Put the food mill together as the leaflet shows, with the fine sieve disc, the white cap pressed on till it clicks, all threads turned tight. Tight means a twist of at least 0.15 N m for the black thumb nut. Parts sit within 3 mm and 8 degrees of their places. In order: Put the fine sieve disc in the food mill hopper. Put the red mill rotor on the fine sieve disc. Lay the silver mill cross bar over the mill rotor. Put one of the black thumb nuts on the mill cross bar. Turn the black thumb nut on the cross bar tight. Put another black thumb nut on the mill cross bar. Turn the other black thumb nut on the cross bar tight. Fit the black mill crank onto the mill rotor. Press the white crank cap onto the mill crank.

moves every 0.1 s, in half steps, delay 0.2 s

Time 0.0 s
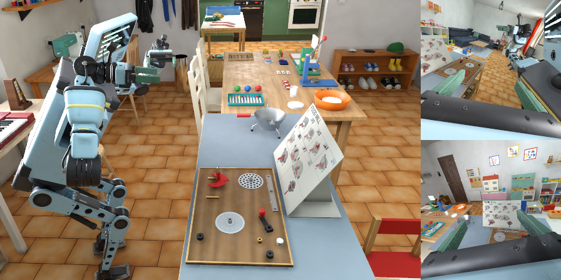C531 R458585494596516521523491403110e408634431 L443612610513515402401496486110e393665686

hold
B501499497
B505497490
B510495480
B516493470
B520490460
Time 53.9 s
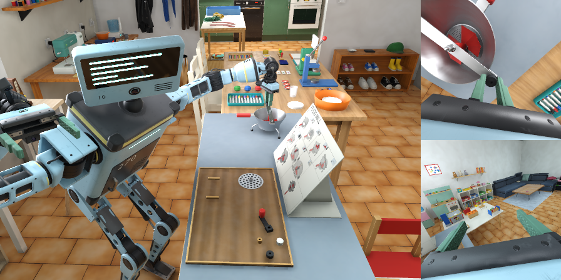C531 R417585388575516436436491423110e338634391 L578680640501600500466501594023e503642632

L500502500500502500507
hold
hold
L500500500500478500500
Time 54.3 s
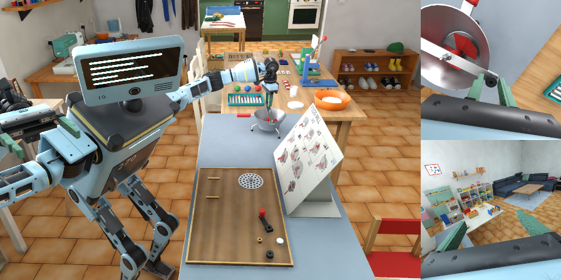C531 R418585388575516436436491423110e338634391 L578680640501600500477501597030e503642632

L500500500500434500500
L500500500500402500500
L500500500500392500500
L500500500500390500500
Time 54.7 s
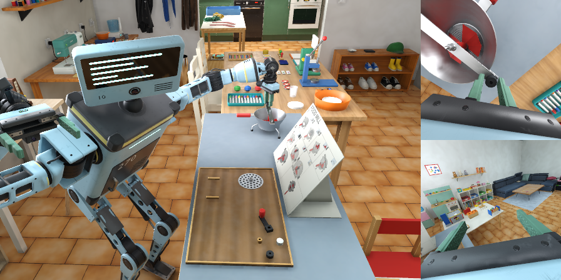C531 R418585388575516436436491423110e338634391 L578680640501600500438501579030e503642632

L500500500500390500500
L500500500500390500500
L500500500500392500500
L500500500500392500500
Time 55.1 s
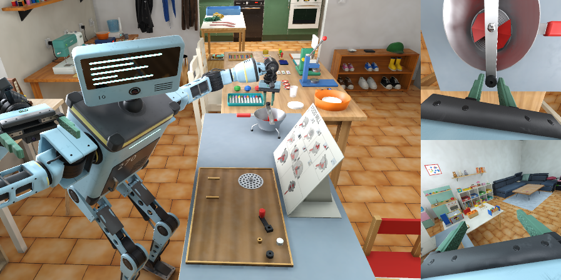C531 R418585388575516436436491423110e338634391 L578680640501600500400501506030e503642632

L500500500500390500500
L500500500500390500500
L500500500500392500500
L500500500500392500500
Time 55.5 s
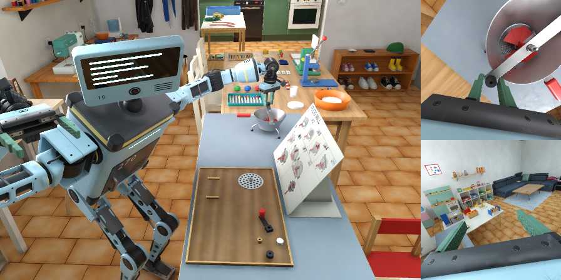C531 R418585388575516436436491423110e338634391 L578680640500600500429500430030e504642631

L500500500500390500500
L500500500500390500500
L500500500500390500500
L500500500500392500500
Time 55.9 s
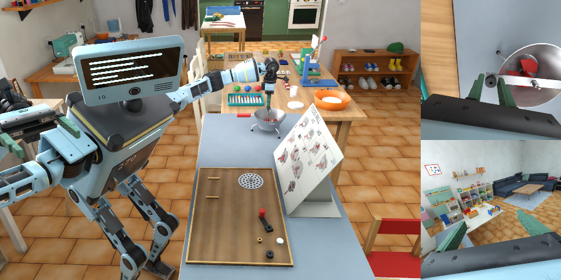C531 R418585388575516436436491423110e338634391 L578680640500600500504500400030e504642631

L500500500500392500500
L500500500500392500500
L500500500502392501500
L500500500502392501500
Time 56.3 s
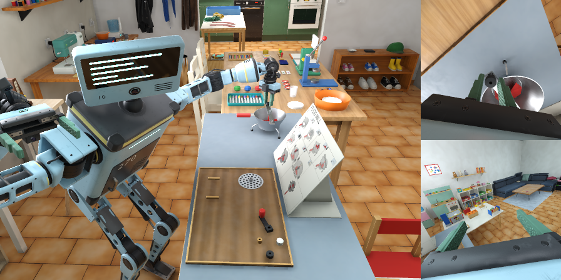C531 R418585388575516436436491423110e338634391 L578680640500600499570499428030e504642631

L500500500500390500500
L500500500500390500500
L500500500500392500500
L500500500500390500500
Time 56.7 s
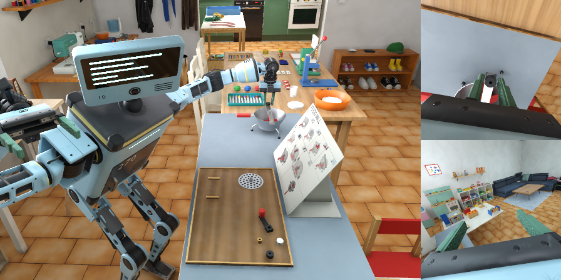C531 R418585388575516436436491423110e338634391 L578680640500600500599500514030e504642631

L500500500500390500500
L500500500500392500500
L500500500500392500500
L500500500500412500500
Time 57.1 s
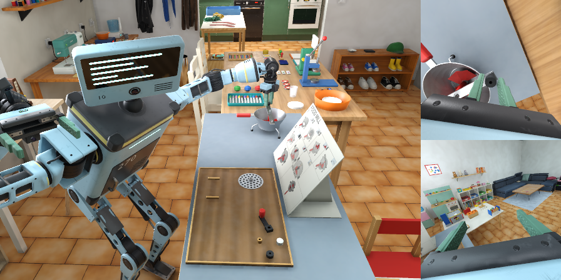C531 R418585388575516436436491423110e338634391 L578680640501600500556500583030e504642631

L500500500500456500500
hold
hold
hold
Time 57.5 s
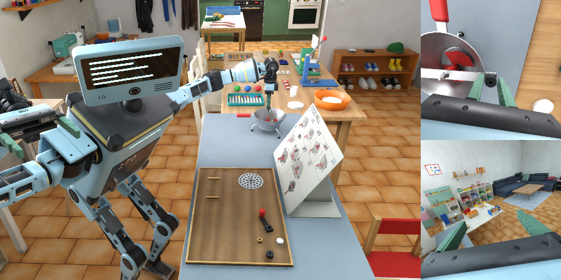C531 R418585388575516436436491423110e338634391 L578680640501600500519500598030e503642631

hold
hold
L500502500
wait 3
L500496500
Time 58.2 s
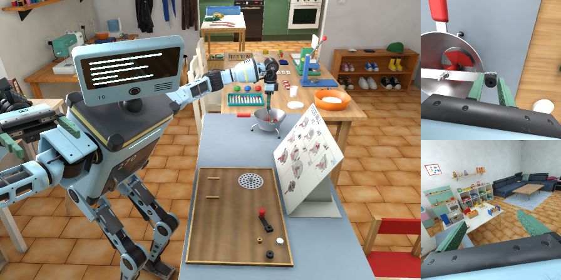C531 R418585388575516436436491423110e338634391 L578680640501600500519500598030e503642632

L500494500500500500489
hold
hold
hold
L500500500500506500500
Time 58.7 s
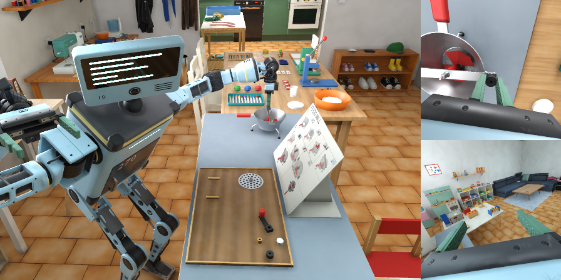C531 R418585388575516436436491423110e338634391 L578679640501600500519500598022e504642631

L500500500500546500495
L500500500500588500500
L500500500500604500500
L500500500500608500500
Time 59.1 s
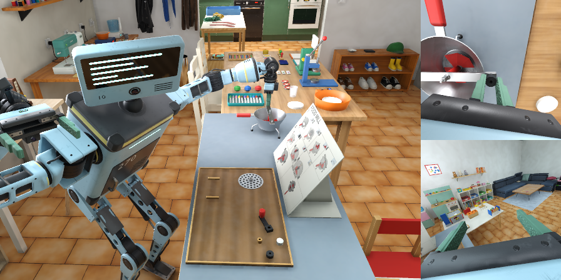C531 R418585388575516436436491423110e338634391 L578679640501600500543500590022e504642631

L500500500498608499500
L500500500498610499500
L500500500500610500500
L500500500500610500500
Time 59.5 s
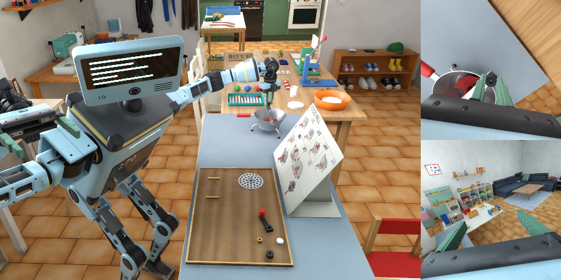C531 R417585388575516436436491423110e338634391 L578679640500600499592500540022e504642631

L500500500500610500500
L502500501501608498500
L502500501498608499500
L502500501498608499500
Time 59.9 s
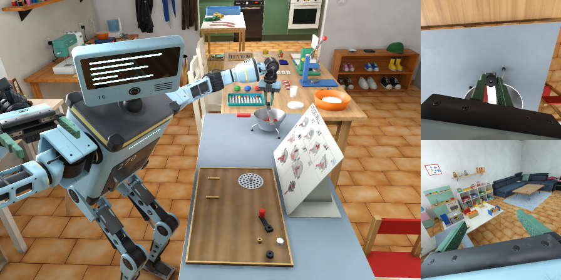C531 R418585388575516436436491423110e338634391 L578679640500600500586500449022e504642631

L502500501499610497500
L502500501499610497500
L502500501500608500500
L502500501500608500500
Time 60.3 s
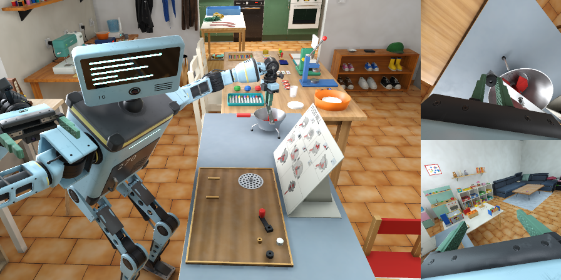C531 R417585388575516436436491423110e338634391 L578679640500600500530500404022e504642631

L500500500498610499500
L500500500498610499500
L500500500498610499500
L500500500500608500500
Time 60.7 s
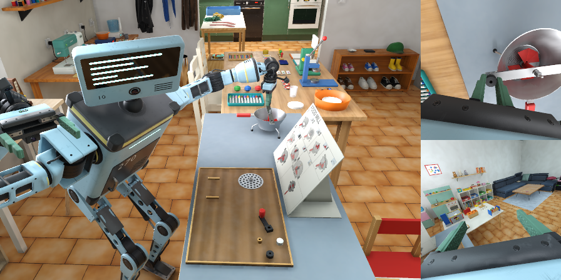C531 R418585388575516436436491423110e338634391 L578680640500600500449500414022e504642631

L500500500500608500500
L500500500498610499500
L500500500500608500500
L500500500500608500500
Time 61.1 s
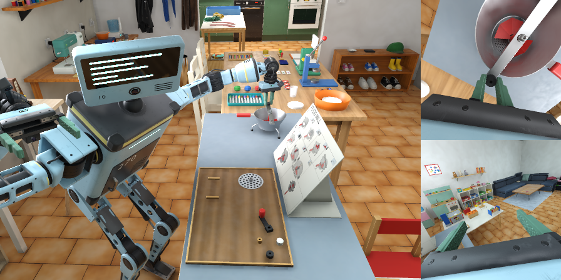C531 R418585388575516436436491423110e338634391 L578680640500600500400500491022e504642631

L500500500498610499500
L498500499500610500500
L498500499500610500500
L498500499500602500500
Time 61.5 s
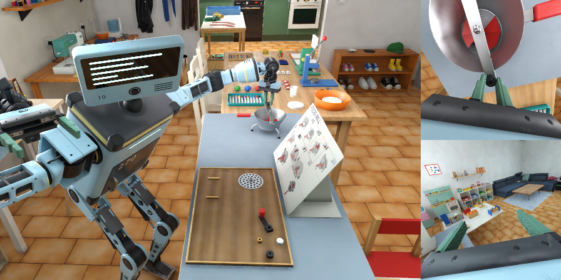C531 R418585388575516436436491423110e338634391 L579680640501600500420501560022e504642631

L501500498500562500500
L501500498500522500510
L501500498500504500508
hold
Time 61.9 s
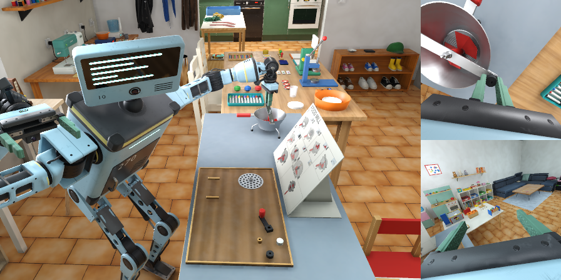C531 R418585388575516436436491423110e338634391 L578680640501600500476500597022e503642631

L500500500
L500500500500492500500
L500500500500452500500
L500500500500412500500
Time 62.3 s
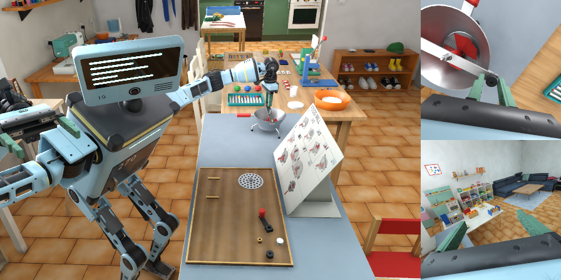C531 R418585388575516436436491423110e338634391 L578680640501600500476500597030e503642631

L500500500500394500500
L500500500500390500500
L499500502500392500500
L499500502500392500500
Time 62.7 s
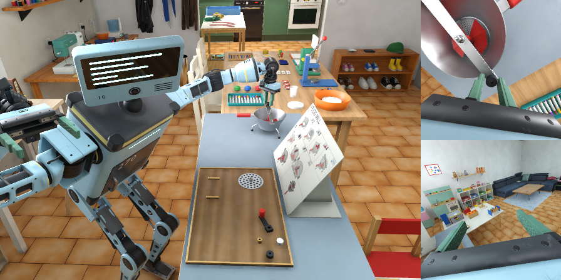C531 R418585388575516436436491423110e338634391 L578680640501600500429500570030e504642631

L500500500500390500500
L500500500500390500500
L500500500500390500500
L500500500500392500500
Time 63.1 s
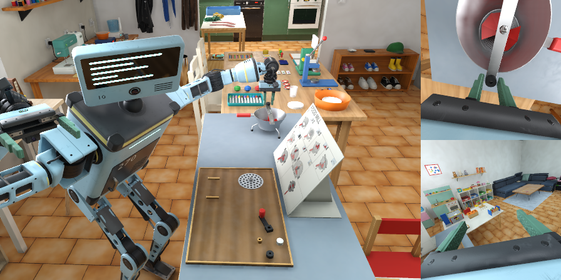C531 R417585388575516436436491423110e338634391 L578680640500600500401500484030e504642631

L500500500500392500500
L500500500500390500500
L500500500500390500500
L500500500500390500500
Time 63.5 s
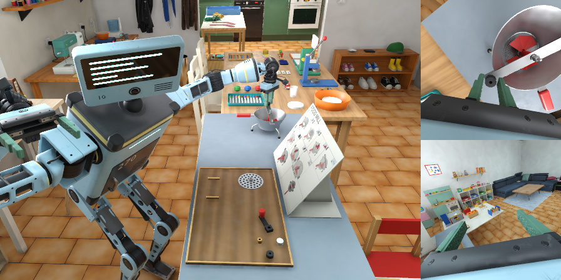C531 R418585388575516436436491423110e338634391 L578680640500600500445500416030e504642631

L500500500500392500500
L500500500500392500500
L500500500500392500500
L500500500500392500500
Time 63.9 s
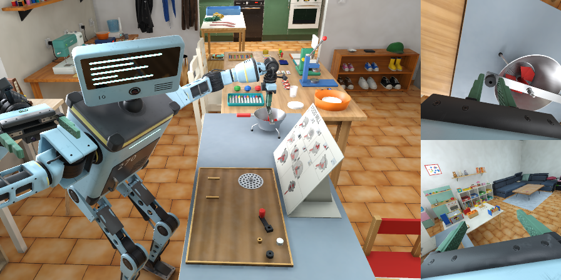C531 R418585388575516436436491423110e338634391 L578680640500600499516499401030e504642631

L500500500499390502500
L500500500499390502500
L501500498502392501500
L500500500502392501500
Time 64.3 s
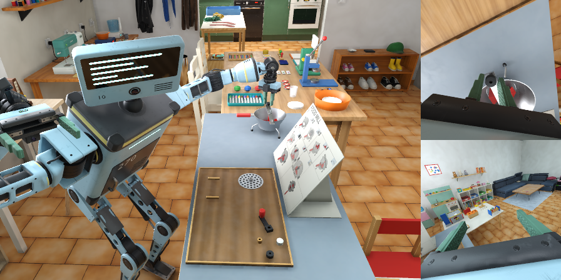C531 R417585388575516436436491423110e338634391 L578680640500600499584499446030e504642631

L500500500500390500500
L500500500500390500500
L500500500500392500500
L500500500500392500500
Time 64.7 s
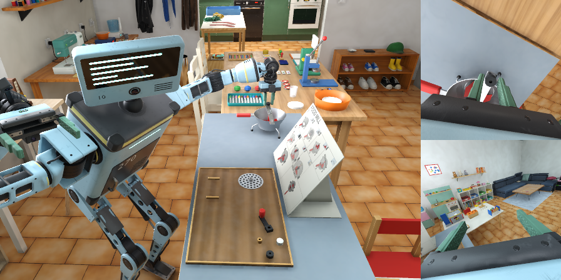C531 R418585388575516436436491423110e338634391 L579680640501600499593500536030e504642631

L500500500500392500500
L500500500500398500500
L500500500500436500500
hold
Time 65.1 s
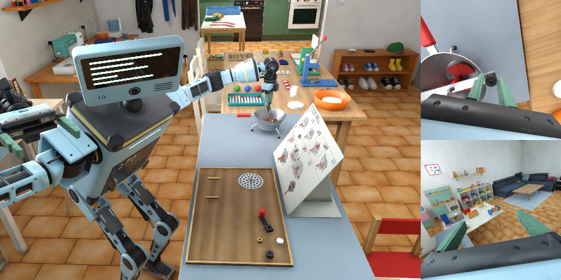C531 R417585388575516436436491423110e338634391 L579680640501600500546500589030e503642631

hold
hold
hold
L499502502500500500489
hold
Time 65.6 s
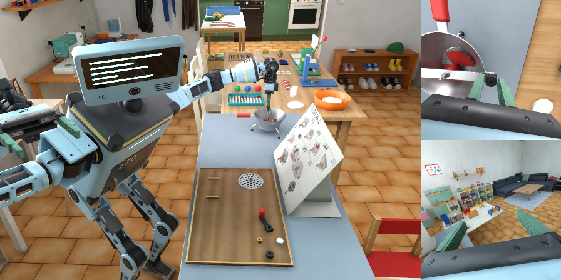C531 R418585388575516436436491423110e338634391 L579680640501600500519500598030e503642631

hold
hold
L500500500500508500500
L500500500500546500493
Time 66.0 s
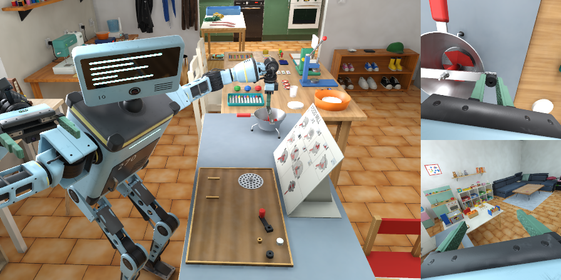C531 R417585388575516436436491423110e338634391 L578680640501600500519500598023e503642632

L500500500500588500504
L500500500500606500500
L500500500500608500500
L499500502500608500500
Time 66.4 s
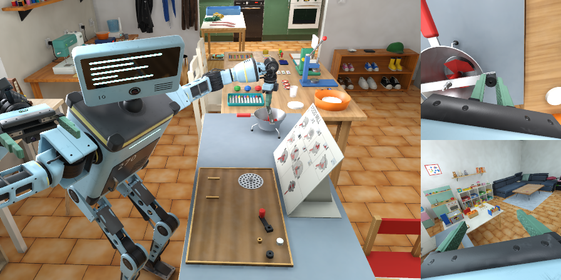C531 R418585388575516436436491423110e338634391 L578680640501600500552500585023e503642632

L499500502500608500500
L499500502500610500500
L502500501500610500500
L502500501500608500500
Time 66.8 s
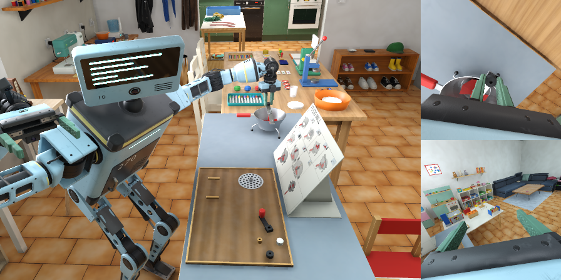C531 R417585388575516436436491423110e337634391 L578680640501600500598499520023e503642632

L502500501500608500500
L500500500500610500500
L500500500500610500500
L500500500500610500500
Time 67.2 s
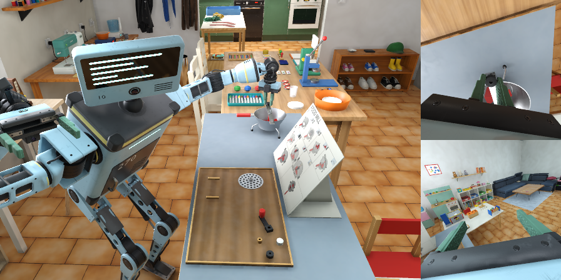C531 R417585388575516436436491423110e338634391 L578680640500600500574500432023e504643631

L500500500498610499500
L500500500498610499500
L500500500500608500500
L500500500500608500500
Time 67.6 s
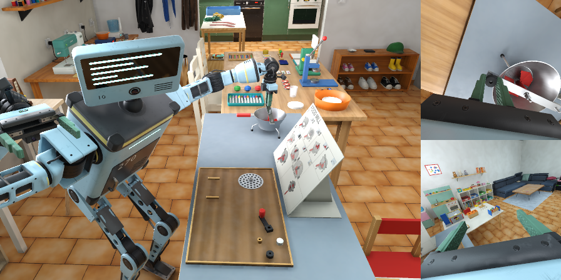C531 R418585388575516436436491423110e338634391 L578680640500600500509500400023e504643631

L500500500498610499500
L500500500498610499500
L500500500500608500500
L500500500500608500500
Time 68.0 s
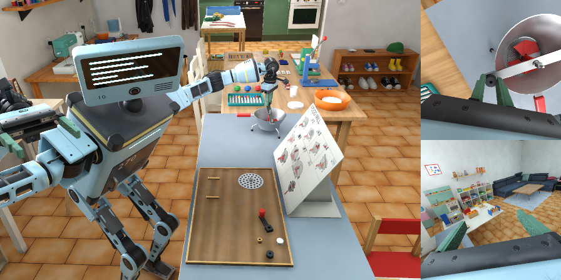C531 R418585388575516436436491423110e338634391 L578680640500600500432500427023e504643631

L501500498500610500500
L501500498500610500500
L500500500498610499500
L498500499498610499500
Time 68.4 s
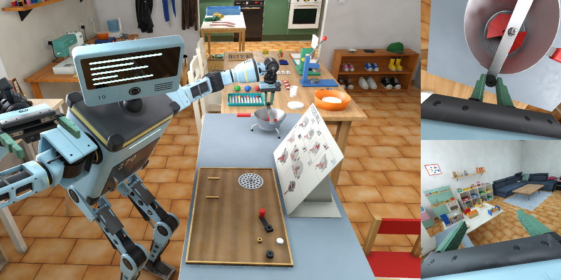C531 R418585388575516436436491423110e338634391 L579680641500600500400500501023e504643631

L498500499500608500500
L501500498500608500500
L501500498500602500500
L500500500500564500500
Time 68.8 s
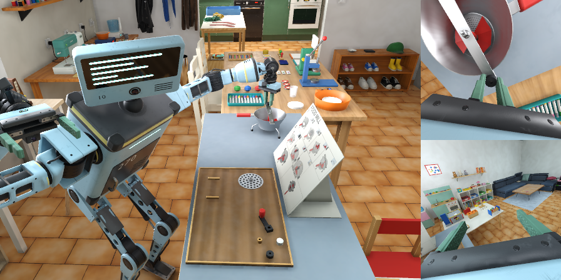C531 R418585388575516436436491423110e338634391 L579680640501600500442500582023e504642631

L500500500500522500510
L500500500500502500507
hold
hold
